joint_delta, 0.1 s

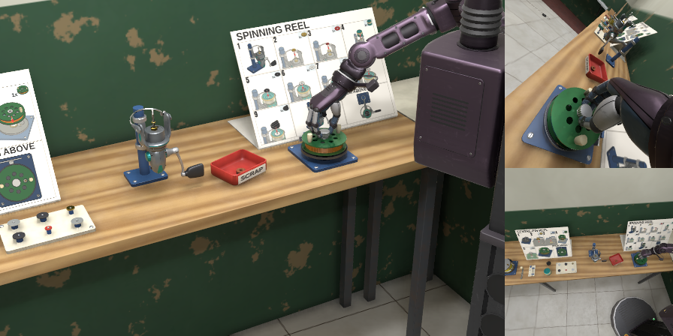R joints 98 54 -124 98 113 -28 -34, 498 -174 829, 0 -1 -100, 50 87 0, 16, tips 11 25 104, 21 54 105, 4 53 105, -8 34 49, -18 34 44. Torso joints 611. Base. Camera -499 1139 1620, 60 -64 -48, -74 -68 -2

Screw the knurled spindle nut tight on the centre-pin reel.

R640457323562407615746485t504522492i498490497m501491496r500501498l500501499 T484 B500500500
